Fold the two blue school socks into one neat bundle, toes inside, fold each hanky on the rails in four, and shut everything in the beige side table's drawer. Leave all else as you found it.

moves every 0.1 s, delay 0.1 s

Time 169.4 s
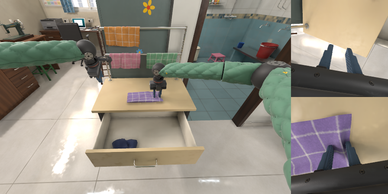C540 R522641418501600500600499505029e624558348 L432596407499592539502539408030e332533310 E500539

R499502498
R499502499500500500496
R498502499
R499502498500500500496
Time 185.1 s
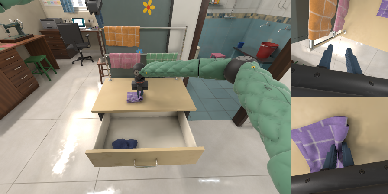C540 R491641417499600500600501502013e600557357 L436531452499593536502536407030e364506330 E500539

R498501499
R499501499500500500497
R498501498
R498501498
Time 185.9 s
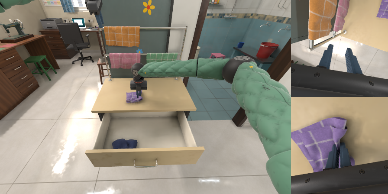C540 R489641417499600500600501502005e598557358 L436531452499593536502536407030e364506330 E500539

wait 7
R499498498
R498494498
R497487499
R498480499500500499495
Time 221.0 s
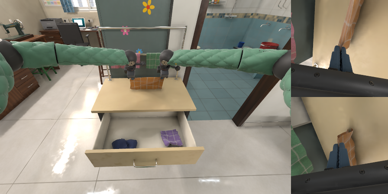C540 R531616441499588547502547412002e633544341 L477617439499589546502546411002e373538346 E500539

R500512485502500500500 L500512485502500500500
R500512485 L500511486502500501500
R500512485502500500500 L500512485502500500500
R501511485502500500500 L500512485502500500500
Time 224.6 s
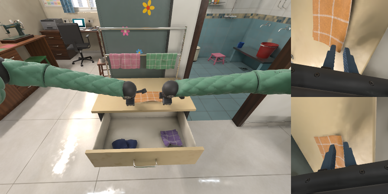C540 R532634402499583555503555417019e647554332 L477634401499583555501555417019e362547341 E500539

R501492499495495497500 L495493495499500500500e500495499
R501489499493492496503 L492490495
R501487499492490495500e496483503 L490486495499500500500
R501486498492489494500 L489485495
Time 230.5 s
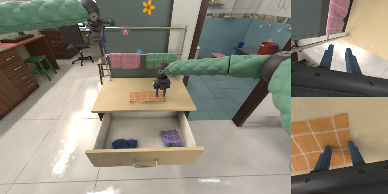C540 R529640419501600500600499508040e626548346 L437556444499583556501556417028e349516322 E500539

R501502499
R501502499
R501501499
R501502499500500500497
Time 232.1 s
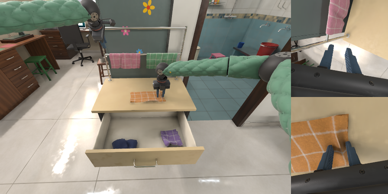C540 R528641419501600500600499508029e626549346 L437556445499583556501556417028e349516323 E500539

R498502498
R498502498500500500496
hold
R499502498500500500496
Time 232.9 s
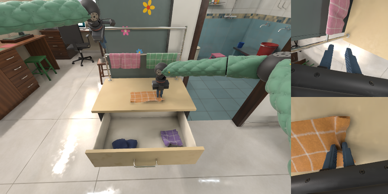C540 R527641419501600500600499508014e625549347 L437556445499583556501556417028e349516323 E500539

R499502498
R498502498500500500497
hold
R499502499500500500497
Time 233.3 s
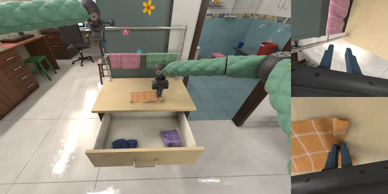C540 R526641419501600500600499509008e624549347 L437556445499583556501556417028e349516323 E500539

R499502499
R499503498
R499503498
R499502498
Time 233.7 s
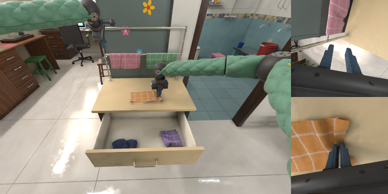C540 R525641419501600500600499509003e623549348 L437556445499583556501556417028e349516323 E500539

hold
hold
R500502499
hold
hold
R501502498
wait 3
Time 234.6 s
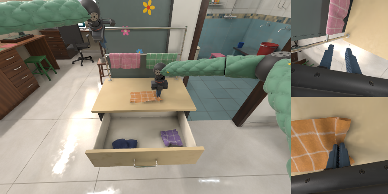C540 R525641419501600500600499509003e623549348 L437556445499583556501556417028e349516323 E500539

hold
R500500498
R500497499500500501500
R498493499
R497488499500501501500
R495484498
R495484499
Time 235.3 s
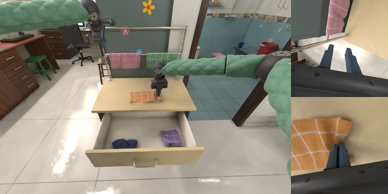C540 R523638418500600500600500508003e623548347 L437556444499583556501556417028e349516322 E500539

R493484499500500499500
R492485499500500498500
R491485499500500497500
R490485499500500497500
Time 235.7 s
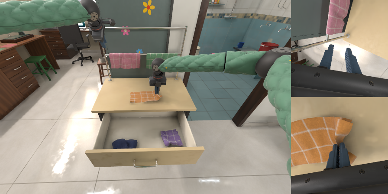C540 R520632418502600500600498508003e620544349 L437556445499583556501556417028e349516322 E500539

R489486499500500497500
R489487498500500497500
R489488498500500496500
R490488499501500495500
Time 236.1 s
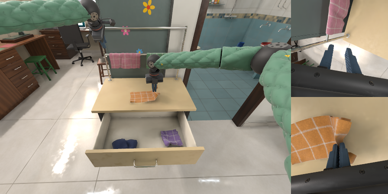C540 R516627418507600500599493508003e615541351 L437556444499583556501556417028e349516322 E500539

R489489499501500495500
R488489499501500494500
R488490499500500494500e473494509
R488490499500501494500e472494509
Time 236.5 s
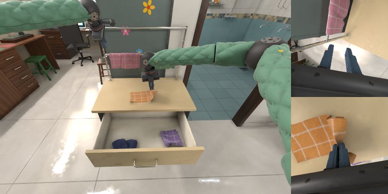C540 R510623418515599501599485508003e606536354 L437556444499583556501556417028e349516322 E500539

R489491499501501495500
R491493498501500495500
R493495499501500496500
R495496499500500497500
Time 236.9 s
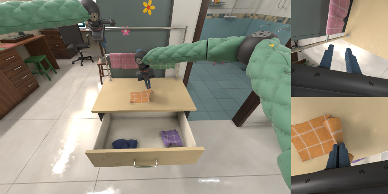C540 R506620418522597501597477507003e600533356 L437557444499583556501556417028e349516322 E500539

R498497499
hold
hold
hold
R499499499501500499500
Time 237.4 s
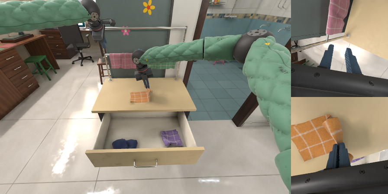C540 R505620418524597501597476507003e598533356 L437557444499583556501556417028e349516322 E500539

R497499499501500498500
R494500499500500496500
R493502499500501494500
R491503498501501492500
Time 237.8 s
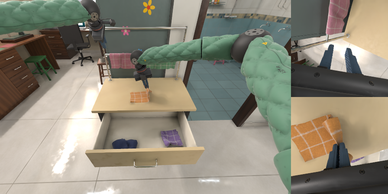C540 R503620418528596502596472506003e593533357 L437556444499583556501556417028e349516322 E500539

R491503499501500492500
R490503499500500491500
R491504499501500491500
R490505498501500491500
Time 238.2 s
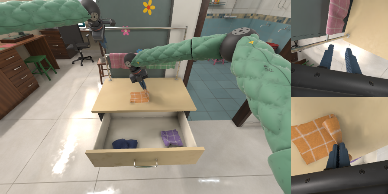C540 R499622418540592502591460506003e582532359 L437557444499583556501556417028e349516322 E500539

R490505498501500491500
R491505499501501491500
R491505499501500491500
R491506499501500492500
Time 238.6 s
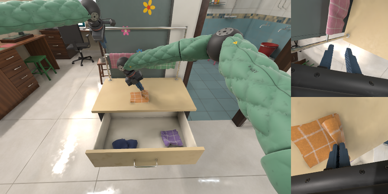C540 R495625418552586503585448504003e570533361 L437557444499583556501556417028e350515322 E500539

R492506499501500492500
R492507499500500493500
R491507498500500493500
R492507499501500493500
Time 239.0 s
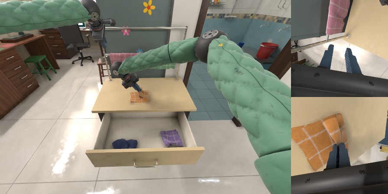C540 R491628418561579503579439504003e560536362 L438557444499583556501556417028e350515323 E500539

R492507499501500493500
R492508499501500492500
R493508498501500493500
R494507498501499494500
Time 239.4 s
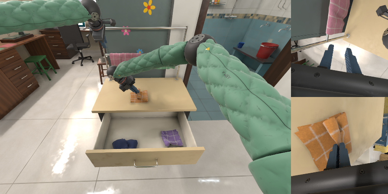C540 R487632418569572503572431504003e550539362 L438556444499583556501556417028e350515323 E500539

R496506499500500495500
R497505499500500496500
R498503499500500497500
hold
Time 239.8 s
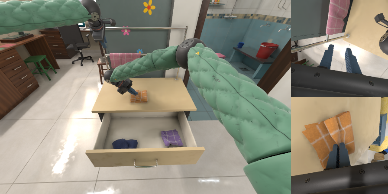C540 R485635418574567504567426504003e545542362 L438557444499583556501556417028e350515323 E500539

hold
hold
hold
R500498499500500500510
R498498499500500500516
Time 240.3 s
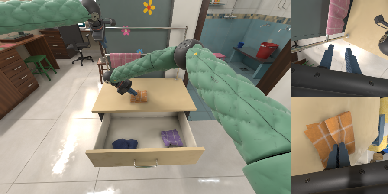C540 R485635418575567504566425504003e544542362 L438556444499583556501556417028e350515323 E500539

R497497499
R496497499
R495497498
R493498498
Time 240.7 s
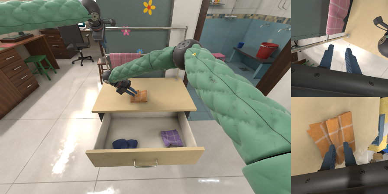C540 R483635418575567504566425504019e543542361 L438557444499583556501556417028e350515323 E500539

R492499499
R490500499
R489500498
R489500498
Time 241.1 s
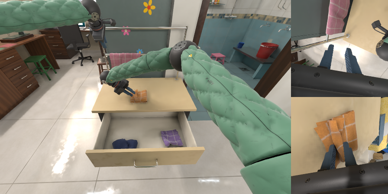C540 R478635418575567504566425504019e539543361 L438557444499583556501556417028e350515323 E500539

R490499498
R490499498
R489499498
R489497499
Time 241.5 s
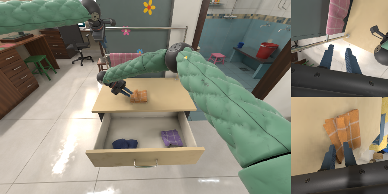C540 R473636418575567503566425504019e534545360 L438557444499583556501556417028e350515323 E500539

R488494499500500503500
R488490499500500507500
R492485499500500512500
R496480498500500515500
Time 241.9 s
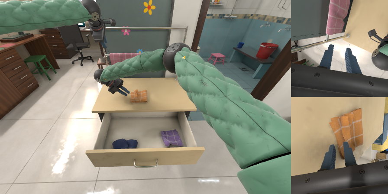C540 R468632418568573504573432504019e536543360 L438557444499583556501556417028e351515323 E500539

R502483499499500513500
R504487499499500510504
R507487499499500511500
R511483500499500514508e531496503
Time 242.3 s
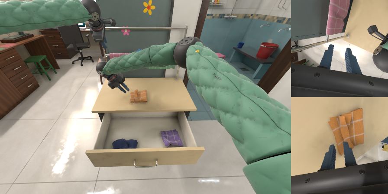C540 R469627418555584503583445505021e547539362 L438556444499583556501556417028e350515323 E500539

R516483500499500516500e540496502
R518486499499500517504e542501502
R521490499499501517500
R522494500499501516504
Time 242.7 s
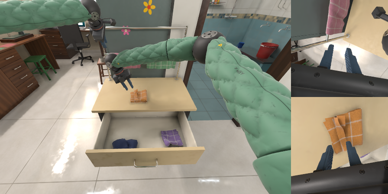C540 R476621418534594502594466505031e567535362 L438556444499583556501556417028e350515323 E500539

R525498500499500514500
R526500500499500512505
R530500500499500511500
R533501500499500511504
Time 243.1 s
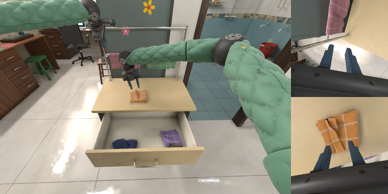C540 R487621418516599501599484505040e588538359 L437556444499583556501556417028e350515322 E500539

R535501500499500511500
R535501500499500510500
R528501500499500508500
R520501500500500506500
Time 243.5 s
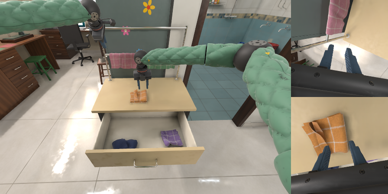C540 R499622419502600500600498505044e606543355 L437556444499583556501556417028e349516322 E500539

R511500500
hold
hold
hold
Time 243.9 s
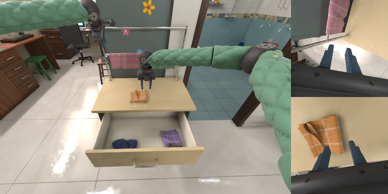C540 R502623419499600500600501506044e609544354 L437556444499583556501556417028e349516322 E500539

R499503498500501500500e492503503
R498508496500502500497e491507504
R496512496500503500500e489511505
R496515496500503501500
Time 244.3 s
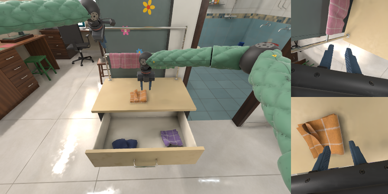C540 R501626418500600500600500503042e608544354 L437556444499583556501556417028e349515322 E500539

R497517496500503501500
R499518497500503500500
R500518498
R500516499
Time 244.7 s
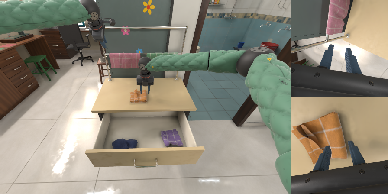C540 R500634417499600500600501499041e607548355 L437556444499583556501556417028e349515322 E500539

R500514499
R500511499
R501505499
R501501499
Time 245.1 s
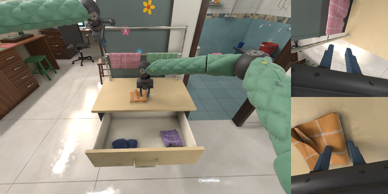C540 R500639417499600500600501499041e606551355 L437556444499583556501556417028e349515322 E500539

hold
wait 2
R501500499
R501501499
R501501499
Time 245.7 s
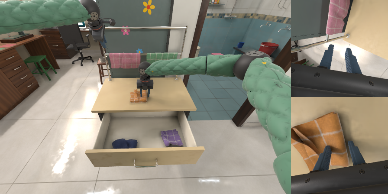C540 R500639417499600500600501499041e606551355 L437556444499583556501556417028e349515322 E500539

R501501499
R501501499
R500501499500500500494
R499501499
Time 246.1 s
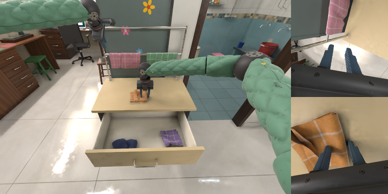C540 R500640417499600500600501499041e606552355 L437556444499583556501556417028e349515322 E500539

R498501499500500500490
R499501499
R499501499500500500494
R499501499
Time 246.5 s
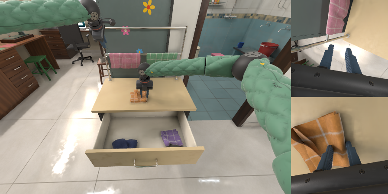C540 R499640418499600500600501499025e605552356 L437556445499583556501556417028e349515323 E500539

R499502499500500500496
R499501499
R499501499500500500494
R498501499
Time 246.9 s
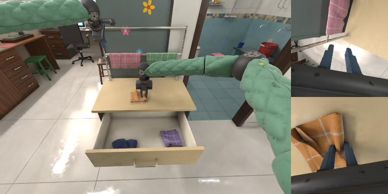C540 R498640418499600500600501499016e605552356 L437556445499583556501556417028e349515323 E500539

R498501498500500500496
hold
R499501498500500500495
R498501499
